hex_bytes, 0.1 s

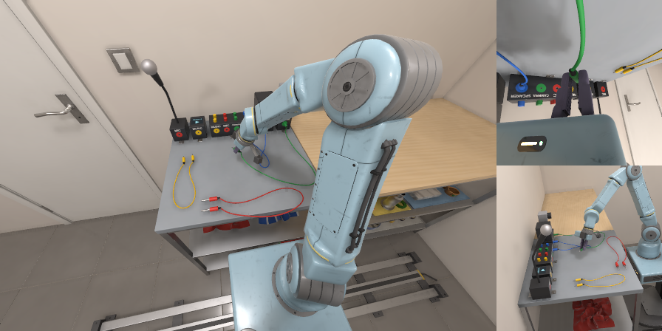R -46 461 493, -37 89 28, -61 0 -79, 11. Camera 535, 0 75 66, 100 0 0

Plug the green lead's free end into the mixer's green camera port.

79D79682F8687F48C1FFF
